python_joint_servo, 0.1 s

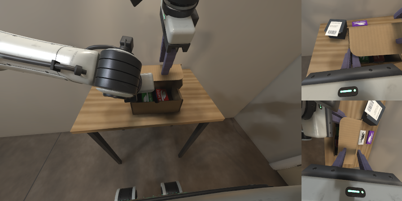R joints 125 28 -93 102 101 -91 -16, 476 -89 214, 40 0 -92, 92 -1 40, 45. L joints 111 18 -96 123 64 -92 108, 470 29 114, 70 1 -71, 4 -100 2, 5. Torso joints 196. Base. Head -6 47. Camera 150 -8 385, 68 -7 -73, -10 -99 0
right.servo_j([2.189, 0.493, -1.620, 1.776, 1.763, -1.584, -0.283])
right.gripper.move(0.045)
left.servo_j([1.934, 0.322, -1.678, 2.143, 1.117, -1.598, 1.884])
left.gripper.move(0.005)
torso.move(0.196)
base.move(0.000, 0.000, 0.000)
head.move(-0.103, 0.813)

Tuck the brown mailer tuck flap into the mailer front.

right.servo_j([2.185, 0.494, -1.621, 1.775, 1.765, -1.584, -0.284])
left.servo_j([1.934, 0.323, -1.674, 2.136, 1.127, -1.596, 1.875])
left.gripper.move(0.014)
